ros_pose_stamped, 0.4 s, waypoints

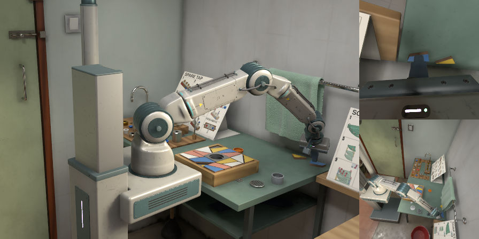R 786 -185 49, 49 16 -86, -32 95 -1, 0. Base. Camera -770 -1030 717, 65 70 -29, 74 -67 3
pose: {position: {x: 0.7863, y: -0.1853, z: 0.0487}, orientation: {x: -0.155, y: 0.951, z: 0.040, w: 0.263}}
gripper: {position: 0.0000}
base: {forward: 0.0000, left: 0.0000, turn_left: 0.000}

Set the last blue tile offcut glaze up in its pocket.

pose: {position: {x: 0.8235, y: -0.1714, z: 0.0344}, orientation: {x: -0.155, y: 0.950, z: 0.040, w: 0.269}}
base: {forward: 0.0000, left: 0.0000, turn_left: 0.001}
